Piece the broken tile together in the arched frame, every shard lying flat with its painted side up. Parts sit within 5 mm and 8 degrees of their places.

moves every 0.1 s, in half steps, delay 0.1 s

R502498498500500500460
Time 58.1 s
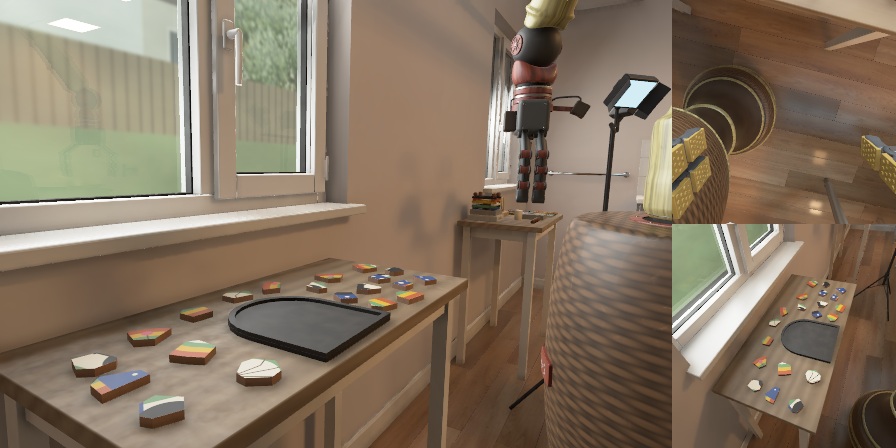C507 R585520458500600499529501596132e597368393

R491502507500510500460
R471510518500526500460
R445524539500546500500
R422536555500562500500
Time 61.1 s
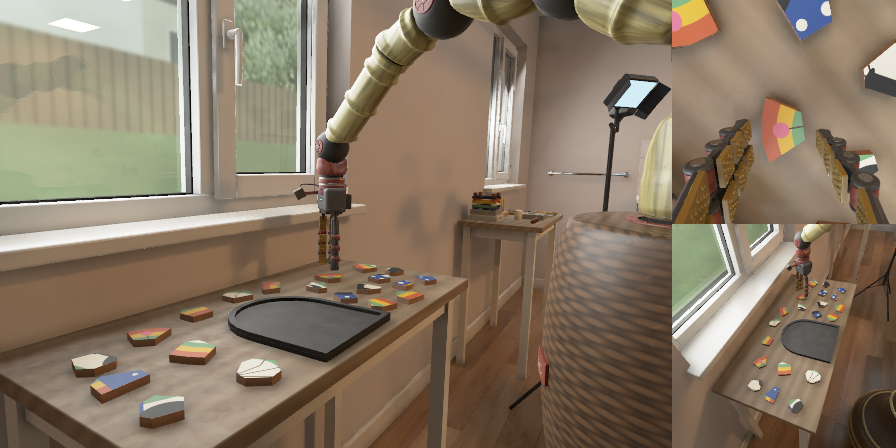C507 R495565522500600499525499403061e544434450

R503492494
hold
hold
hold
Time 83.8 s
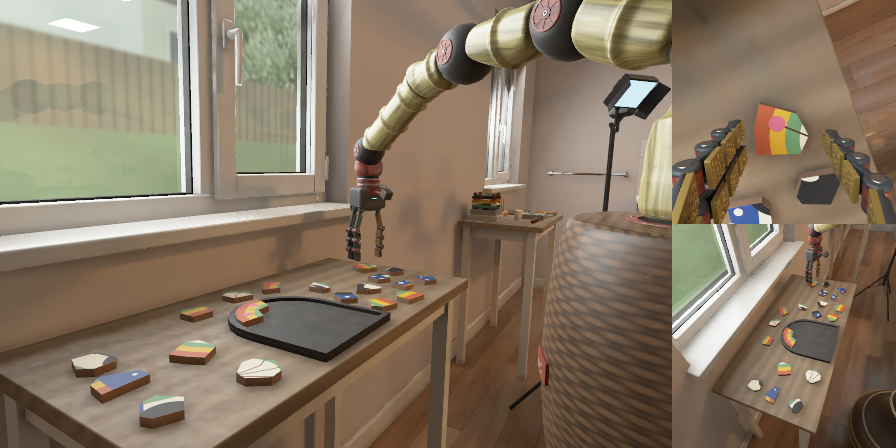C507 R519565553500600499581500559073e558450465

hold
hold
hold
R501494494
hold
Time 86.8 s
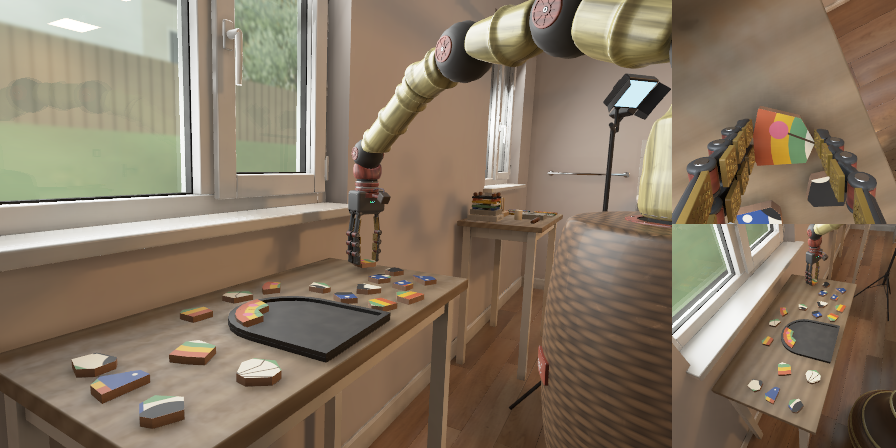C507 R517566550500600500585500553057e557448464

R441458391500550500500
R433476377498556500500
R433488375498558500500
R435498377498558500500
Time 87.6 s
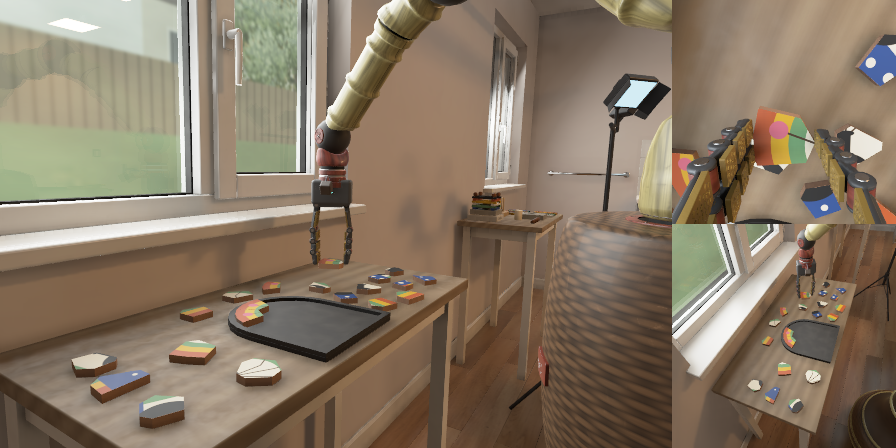C507 R493559507500600500599500484057e543421441

R435496377498558500500
R433502377498558500500
R436508381498558502500
R443512396500552502500
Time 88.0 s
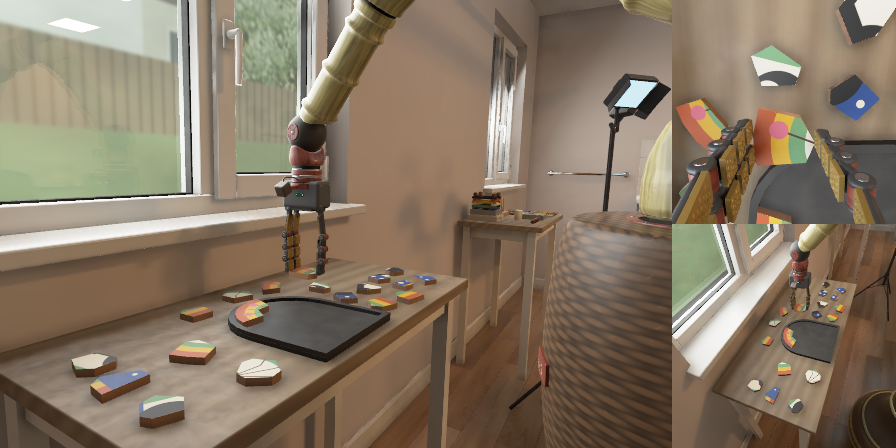C507 R480559482501600500584500446057e535416429

R455514416498546502500
R469514442498534502500
R483510463498524502500
R492504483
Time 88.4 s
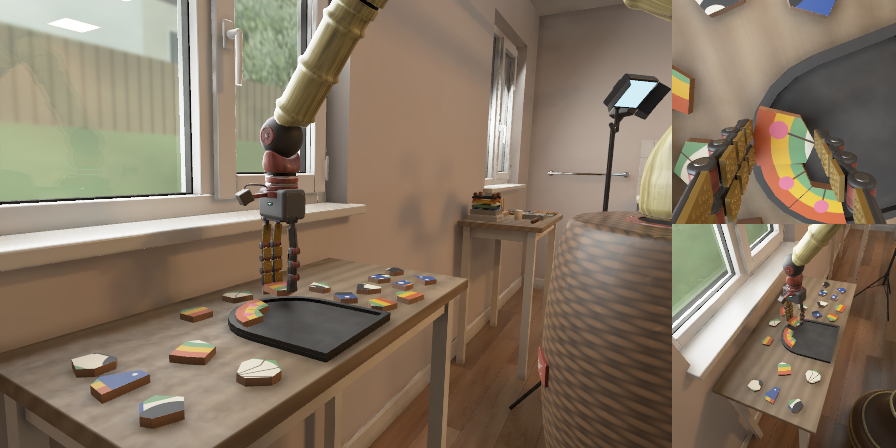C507 R470563464500600500562500421057e528416420

R499498494500504500500
hold
R502496498
hold
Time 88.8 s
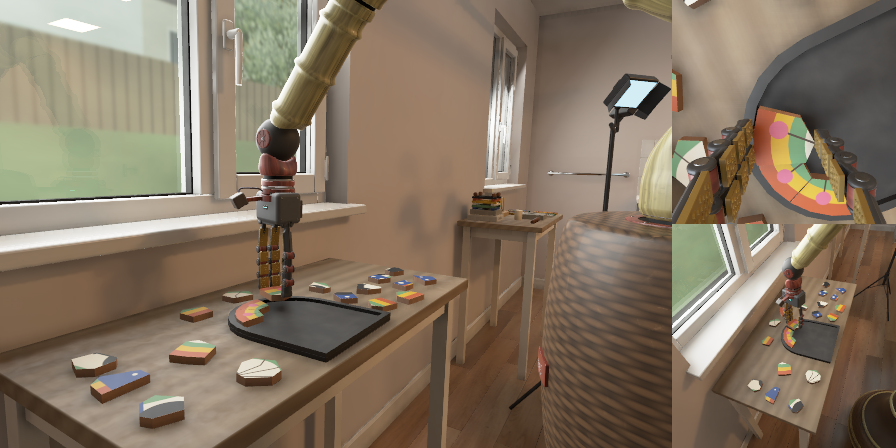C507 R469564463500600500559500419057e528416420

R502500498
R502504498
R502512498
R502518498
R500518500
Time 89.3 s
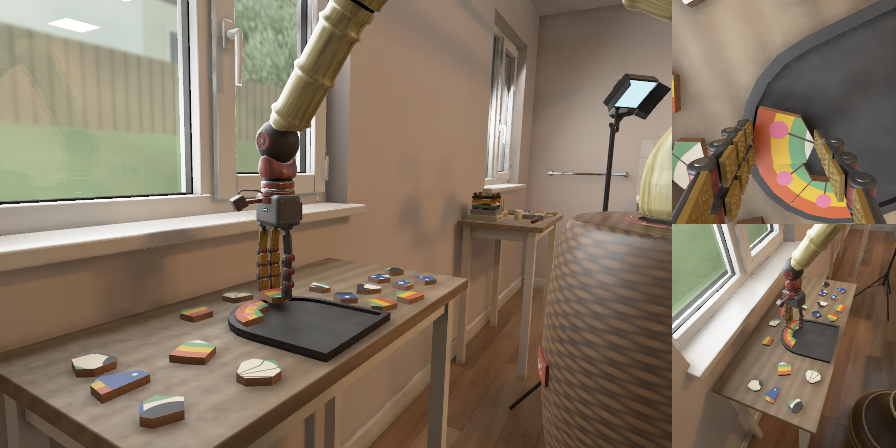C507 R469565463500600500559500419057e528418420

R494512503
R492504503
hold
R500496498
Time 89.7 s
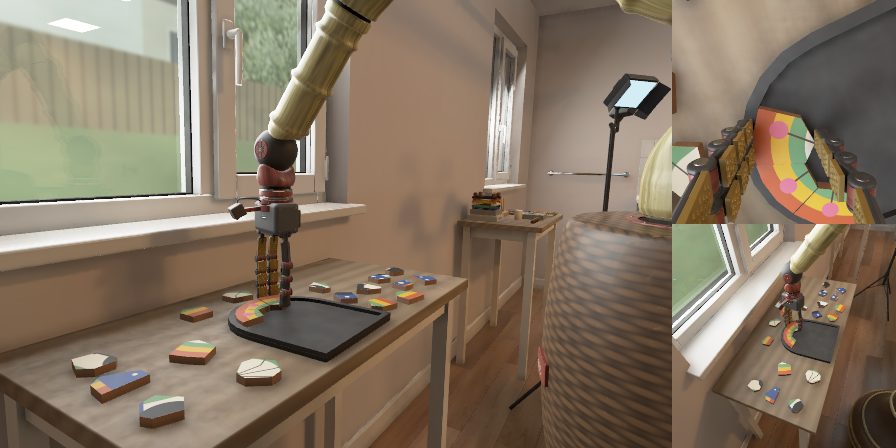C507 R468569463500600500559500419057e526421421

hold
hold
R500496498500500500510
R500496498500500500507
hold
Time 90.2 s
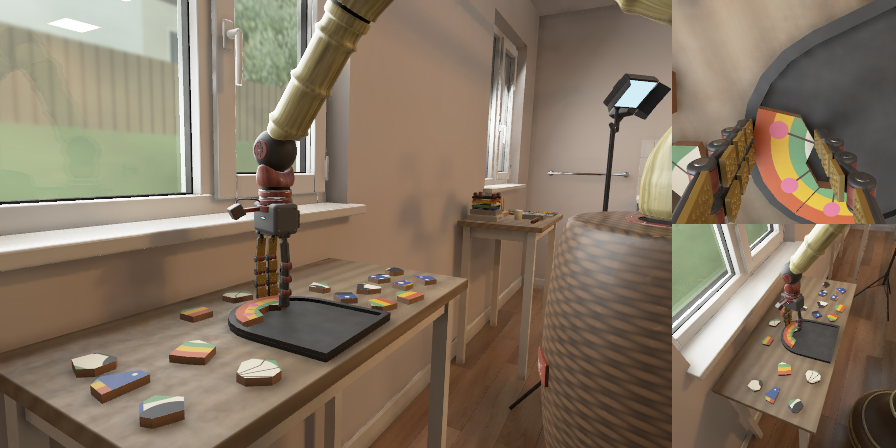C507 R468569463500600500559500419057e526421421

R502496498
hold
hold
hold
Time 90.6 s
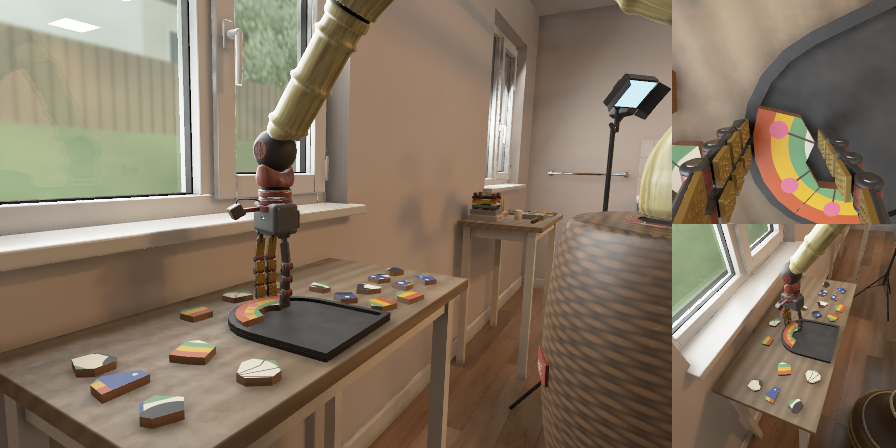C507 R468569463500600500559500419064e526421421

hold
R502482496500498500500
R499468490500494500504
R490456473500488500500
R481458447500482500500
R467470417500470500500
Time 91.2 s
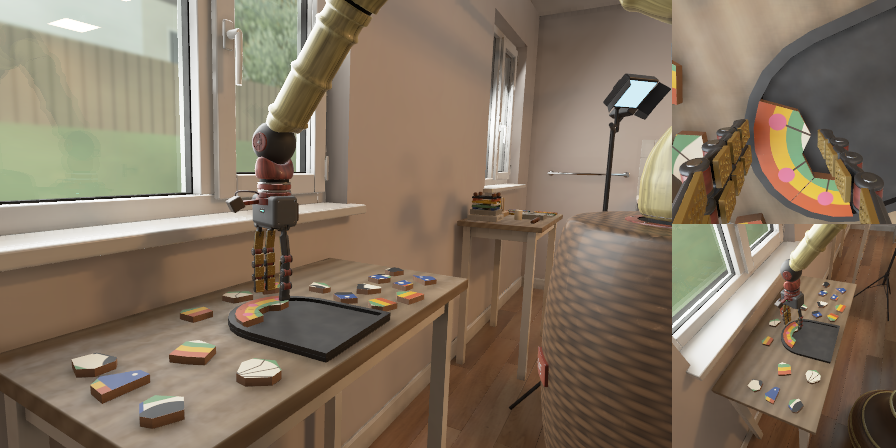C507 R467564461500600500562500422064e527417419

R457486391500458500500
R449498376500452500500
R447498376500452500500
R449498378500452500500
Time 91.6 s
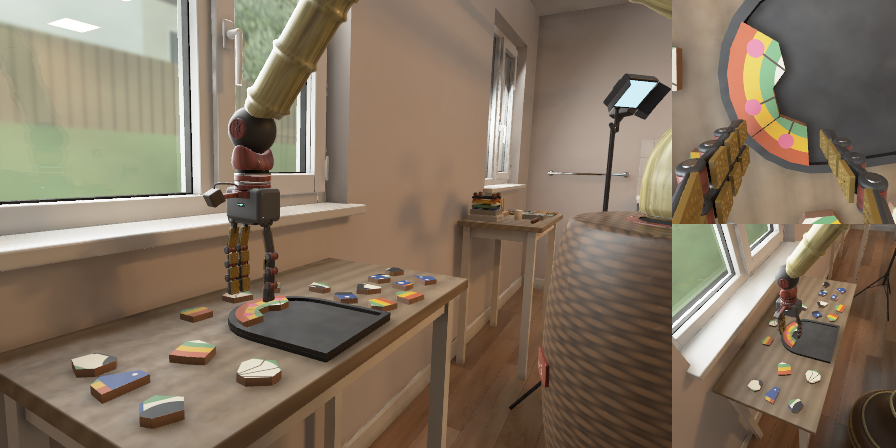C507 R459561442500600500580500440068e523413407

R452500382498454500500
R459506395498458500500
R467514417498462500500
R479516444498472500500
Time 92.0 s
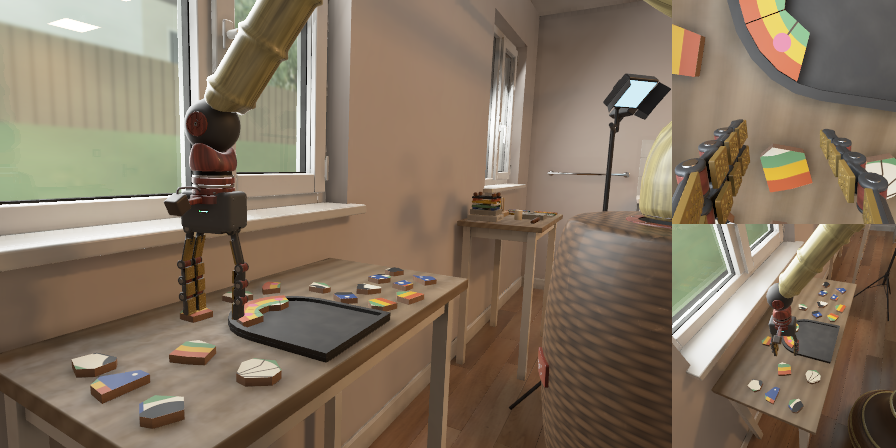C507 R449562418500600501595500469068e517414395

R487512467498482502500
R495504486498492502500
hold
hold
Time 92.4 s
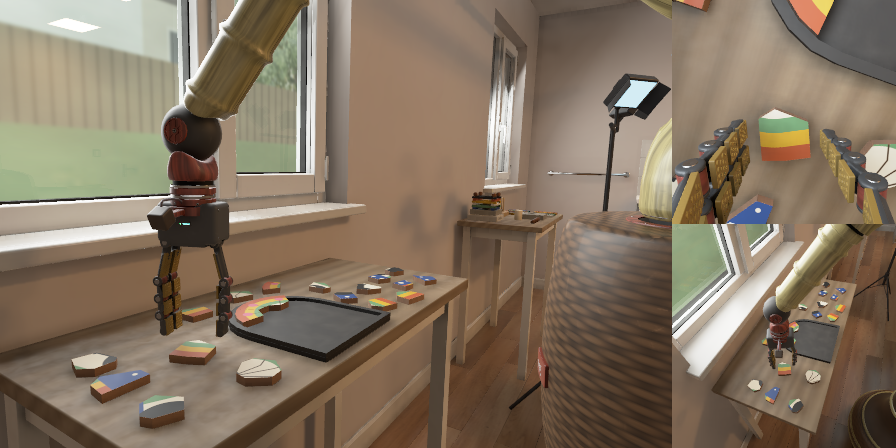C507 R445565410500600500599500483068e514416390

R504496502500500500500
hold
R502498500
R502504500
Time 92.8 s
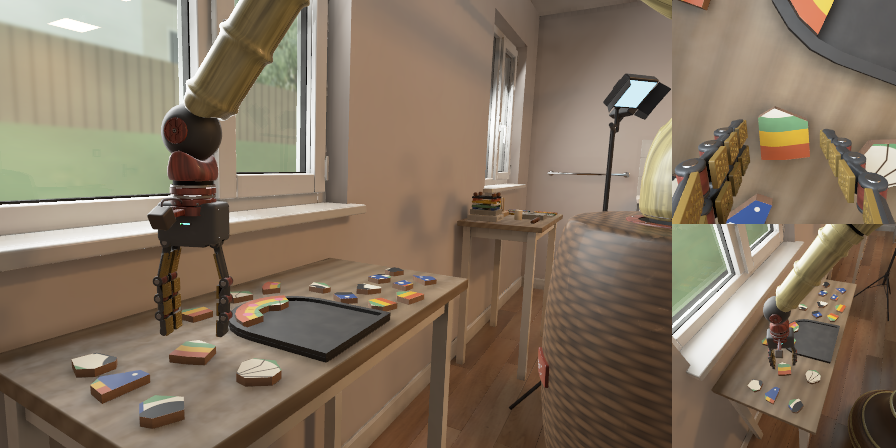C507 R445565410500600500599500483068e514416390

R502514500
R504522500
R502522500
R502516502
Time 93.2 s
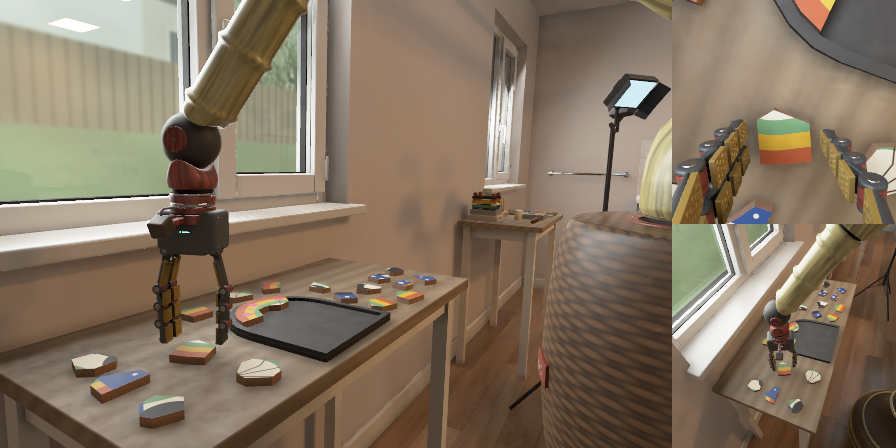C507 R445568409500600500599500483068e513418390

R502508502
R502502502500500502480
Re484508505
R502498500500500500500
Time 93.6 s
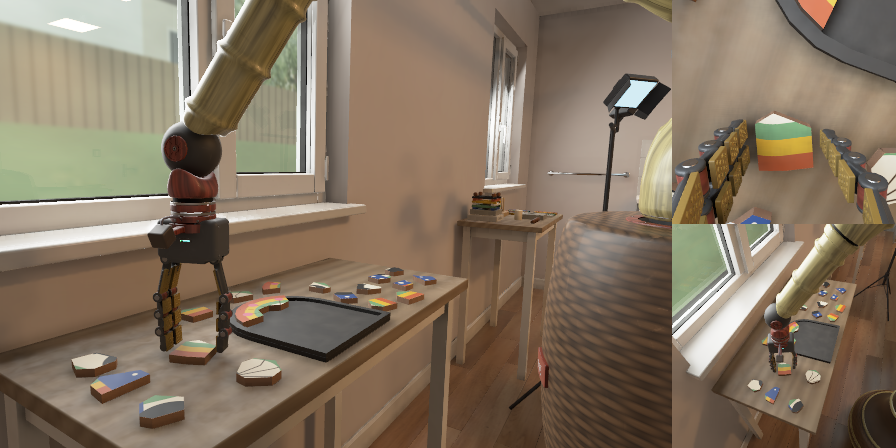C507 R445571409500600500599500483068e512420391

hold
hold
hold
hold
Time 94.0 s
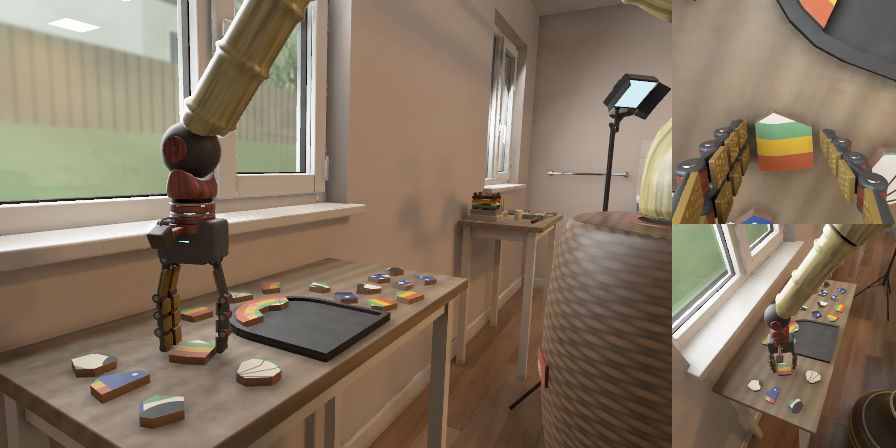C507 R445571409500600500599500483068e512420391

hold
hold
hold
hold
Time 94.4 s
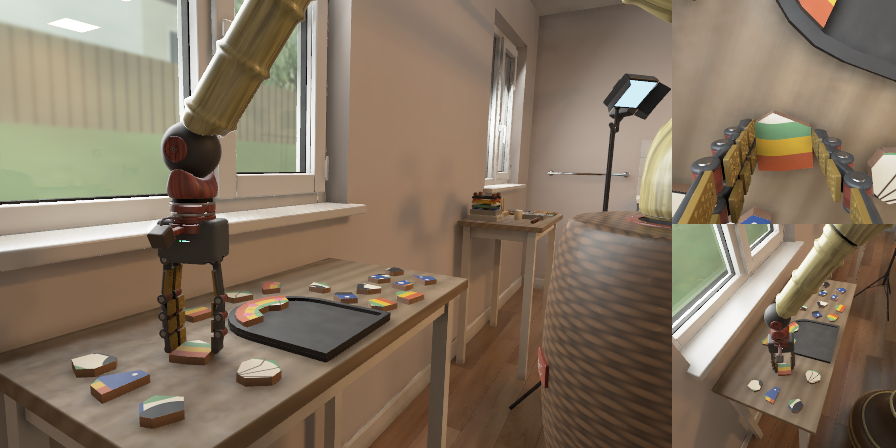C507 R445571409500600500599500483053e512420391

hold
R502496502500500500494
R504488502
R504474504500502500500
R513458511500506502500
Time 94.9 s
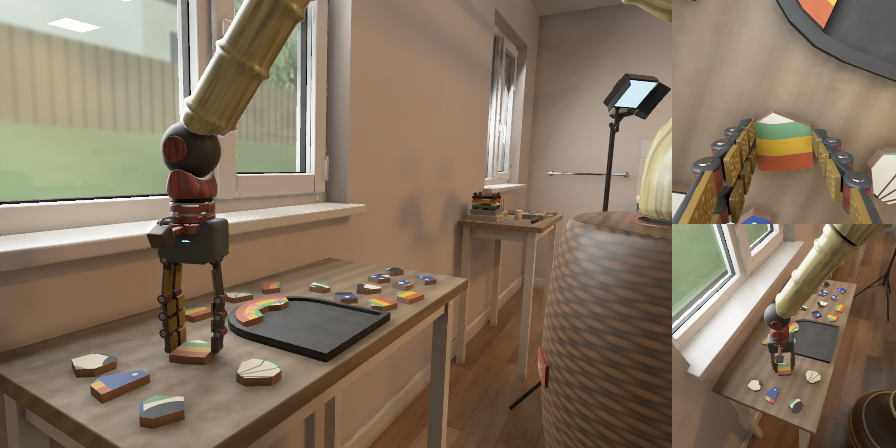C507 R445570409500600500599500483053e513419390

R524450522500512502500
R541454539500520500500
R557466557498528498500
R568482568498534498500
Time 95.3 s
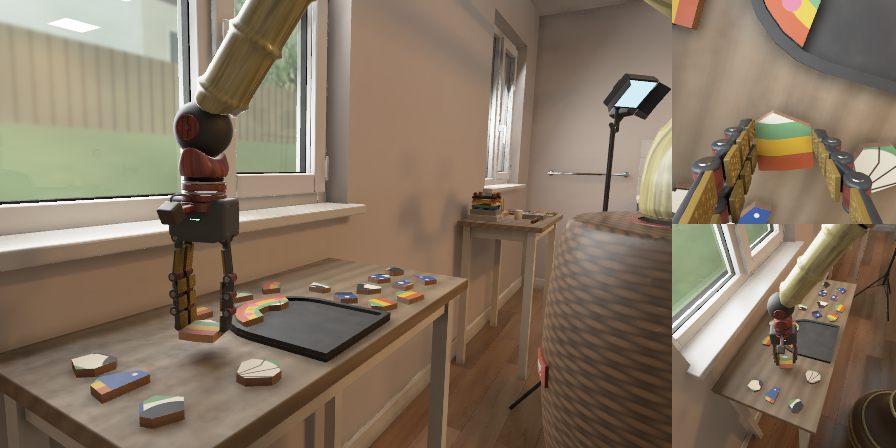C507 R449562413499600501597501475053e517412392

R572492572500536500500
R568500566502536500500
R559508555502532498500
R542512541500524498500
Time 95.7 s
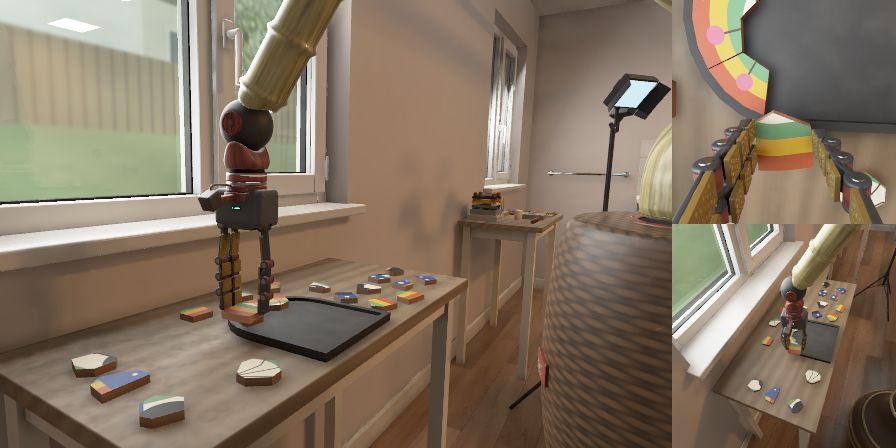C507 R463561427499600500588500453053e524408400

R528512526500516500500
R515508515500510500500
hold
hold
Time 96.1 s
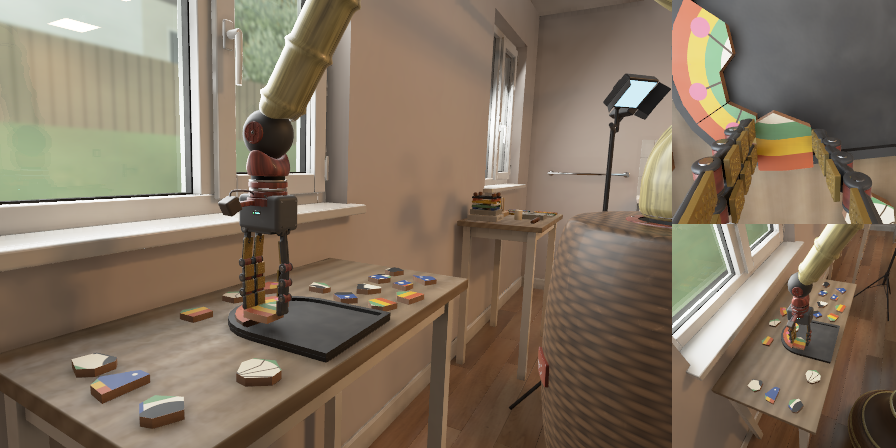C507 R469563434500600499581500441053e526409405

R502496498
hold
hold
R502496500
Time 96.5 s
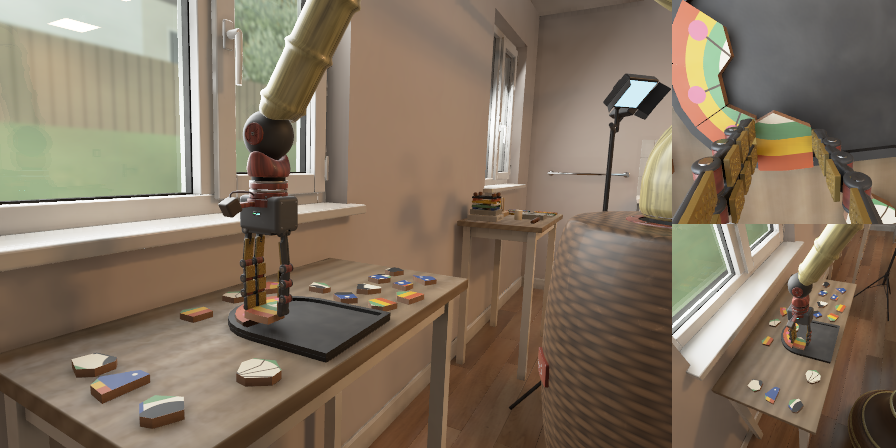C507 R469564434500600500581500441053e526409405

R502496502
R502496504
hold
hold
hold
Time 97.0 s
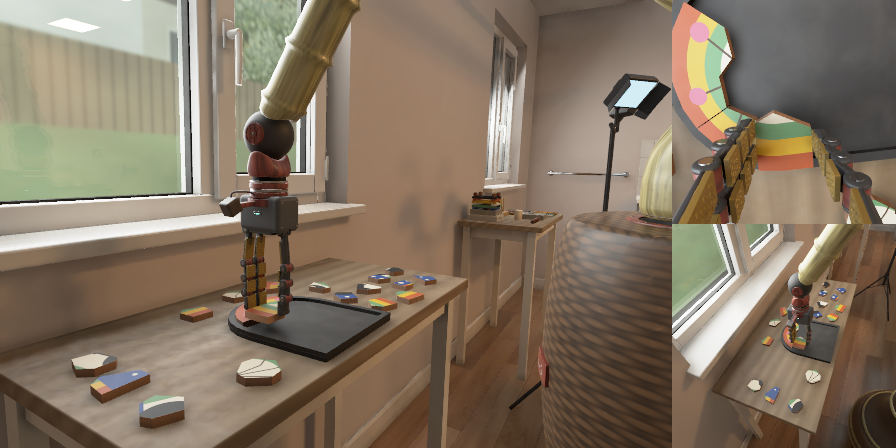C507 R469563434500600500581500441053e526409405

R502504498
R502510498
R502518498
R500516500
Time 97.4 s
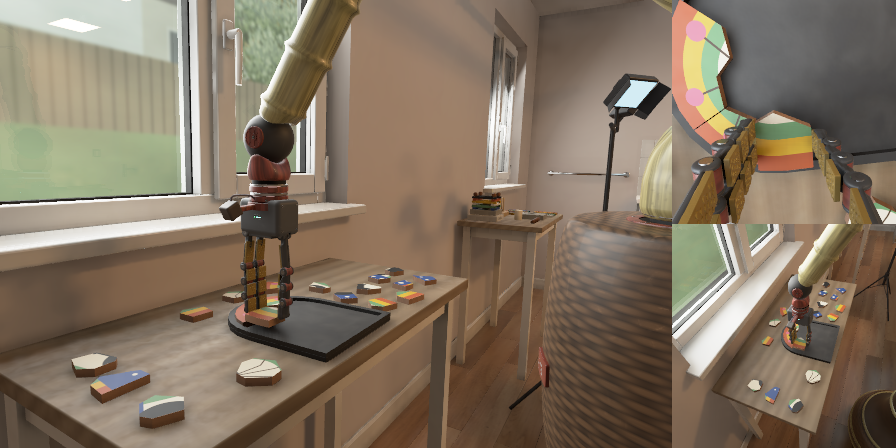C507 R469565434500600500581499441053e525410405

R500512498
R498502498
R498498496
hold
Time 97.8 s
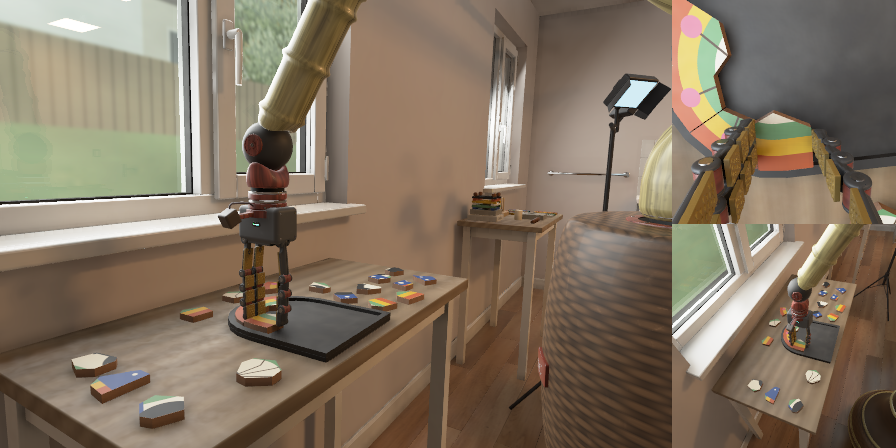C507 R468568434500600500581500441053e524412405

hold
hold
R502496500500500500510
R502496500500500500507
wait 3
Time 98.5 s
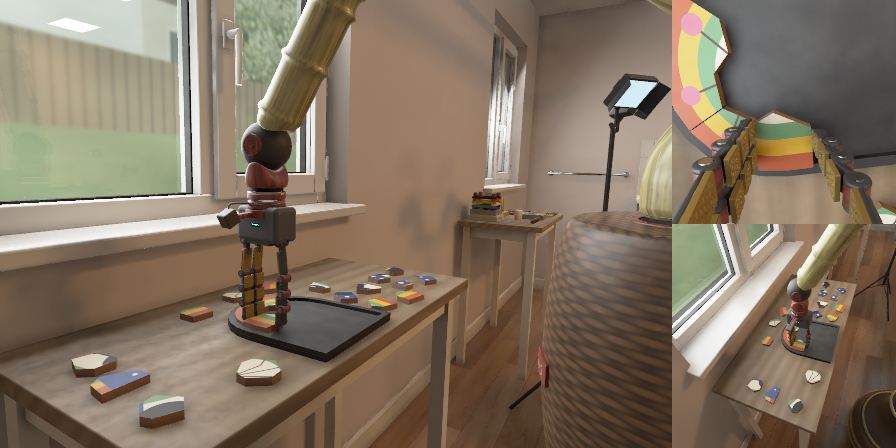C507 R468568434500600500581499441053e524412405

hold
hold
hold
R504484500500504500500
R508470503500508500510
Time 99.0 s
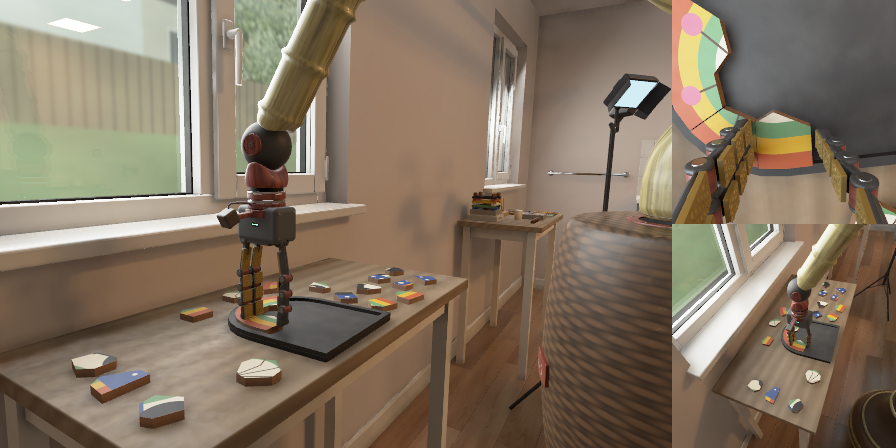C507 R468567434500600500580499440060e524412405

R521460514502516502500
R540462527500524500500
R566474545500540500500
R585488561500554500500
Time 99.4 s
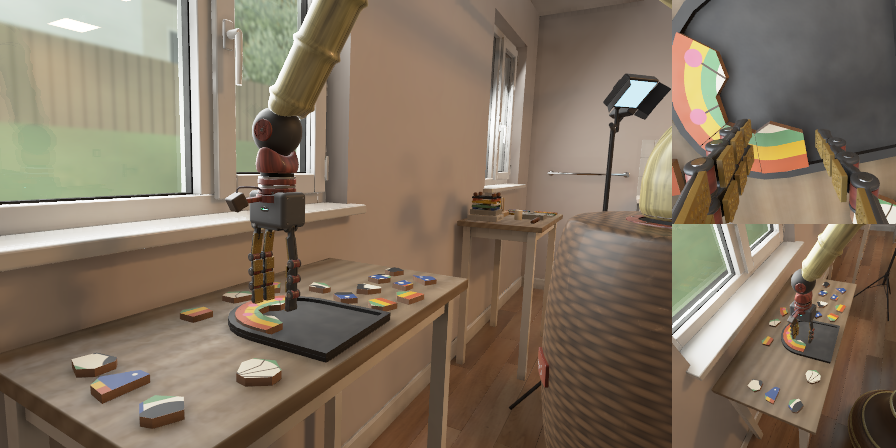C507 R473561437500600500572500431062e528407406

R598498568500562500500
R598498570500564500500
R598498568500564500500
R598498568500562500500
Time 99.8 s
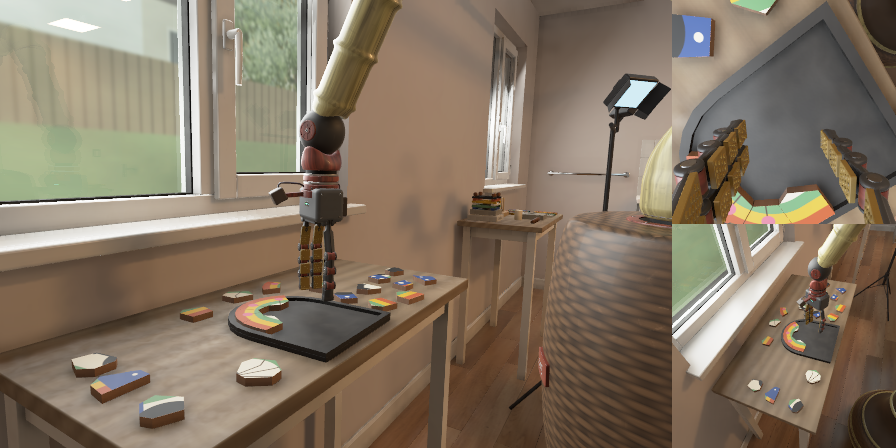C507 R492561451499600500537500407070e538403413

R598500566500562498500
R594502564502562498500
R583510557502558498500
R568516544502548498500
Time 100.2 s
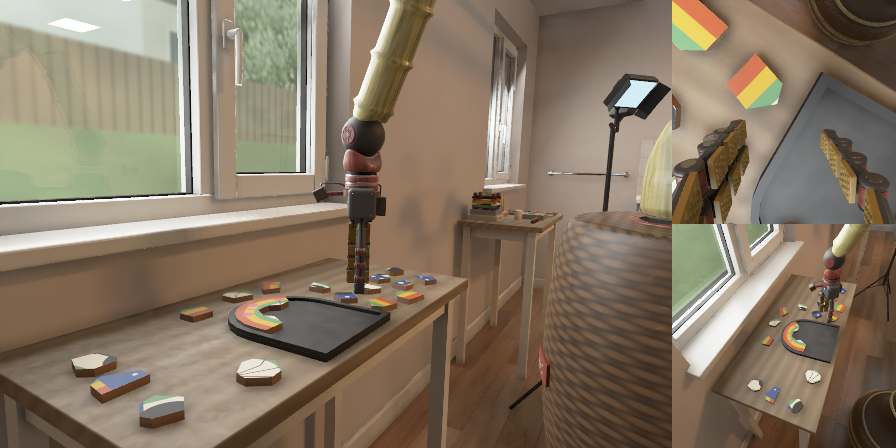C507 R511561465499600500494499400070e548402422

R547516530502536498500
R528512518502524498500
R513504507502512500500
hold
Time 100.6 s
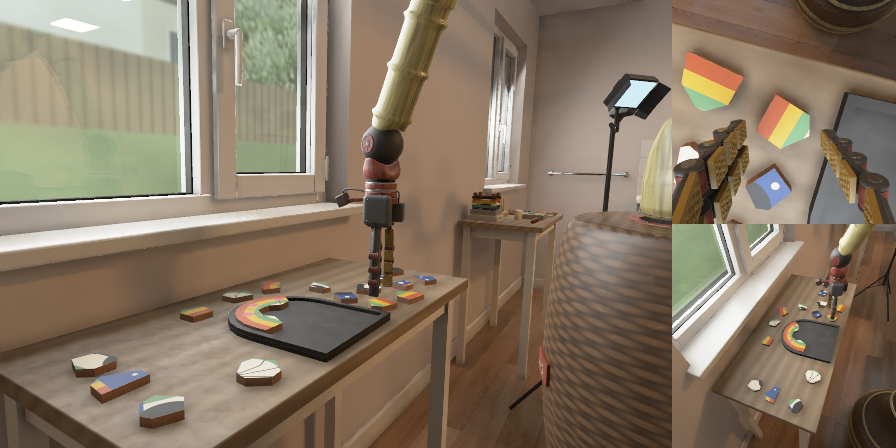C507 R519565471500600500471500404070e553404428

R502496498
hold
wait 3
R500496496
hold
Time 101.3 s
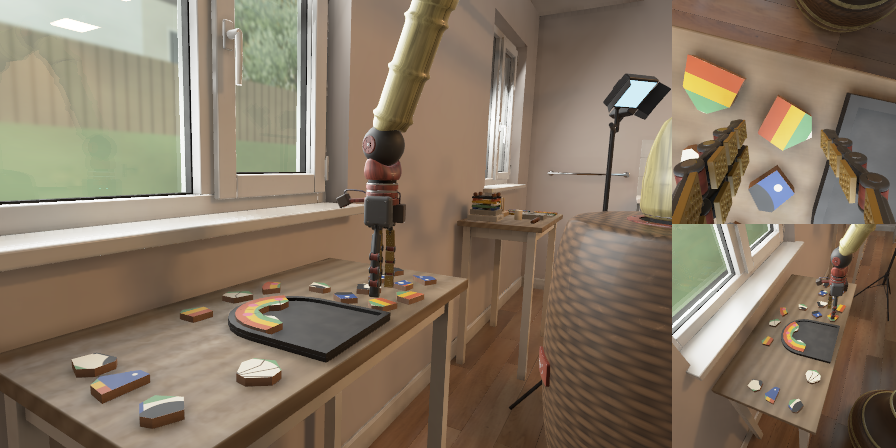C507 R520565471500600500470500404070e553404428

hold
hold
R502508498
R502520498
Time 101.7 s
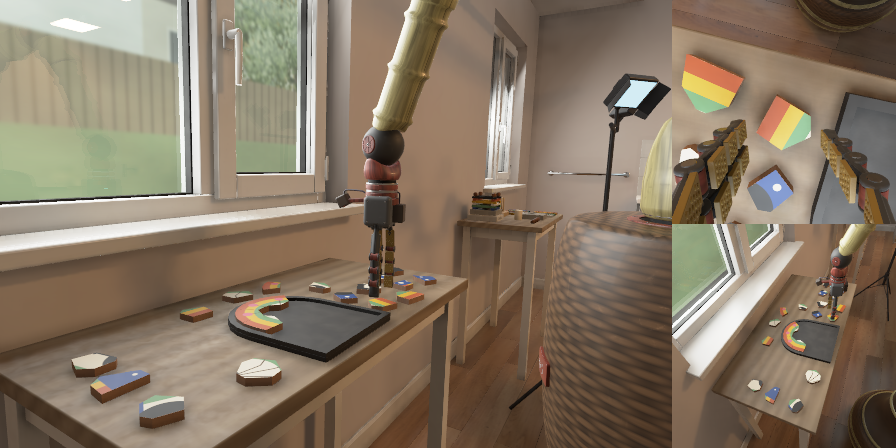C507 R519565471500600500471500404070e553404428

R502524496
R500518498500502500500
R502510496
R502506498500500500481
